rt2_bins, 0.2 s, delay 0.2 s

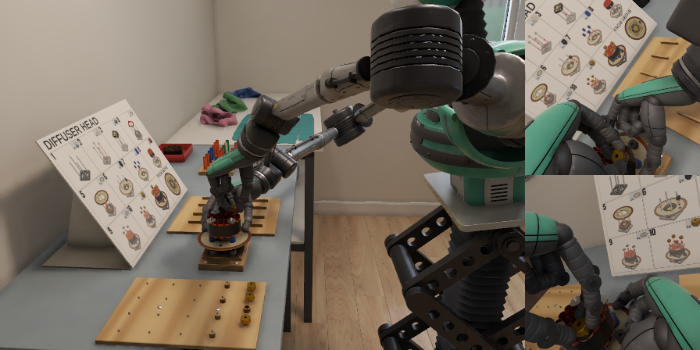R 526 91 879, 2 86 -50, 100 -2 2, 46, tips 18 5 125, 15 89 125, 6 44 74, -10 40 66, -21 39 59. L 503 98 931, -1 1 -100, -89 45 1, 8, tips 15 -35 124, 23 -59 125, 6 -57 124, -10 -43 56, -22 -41 51. Base. Camera 375 927 1296, 8 -94 -34, -100 -8 -2

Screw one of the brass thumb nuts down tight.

0 128 128 128 128 128 128 130 128 128 128 128 128 128 128 128 128 128 128 128 128 128 128 129 127 127 127 128 72 255 128 128 128 128 128 128 128 128 128 128 128 128 128 128 128 128 128 128
